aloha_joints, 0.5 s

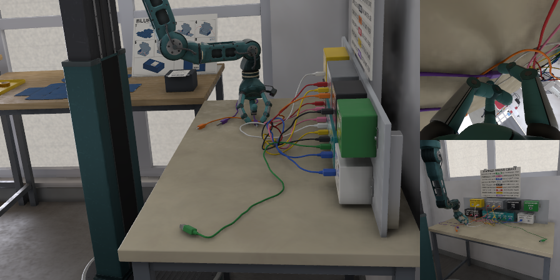R joints -33 8 81 0 -88 102, 398 100 9, 23 -60 -77, 27 -72 64, 37, tips 0 30 107, 22 13 153, -22 13 152. Torso joints 775. Base. Camera 868 -1564 554, -34 88 -33, 94 33 -7
[-0.582, 0.132, 1.405, 0.003, -1.535, 1.786, 0.25, 0.000, 0.030, 0.107, 0.022, 0.013, 0.153, -0.022, 0.013, 0.152, 0.775, 0.000, 0.000, 0.000]

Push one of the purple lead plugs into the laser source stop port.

[-0.582, 0.132, 1.405, 0.003, -1.535, 1.786, 0.05, 0.000, 0.029, 0.106, -0.002, -0.001, 0.142, 0.002, -0.001, 0.142, 0.775, 0.000, 0.000, 0.000]
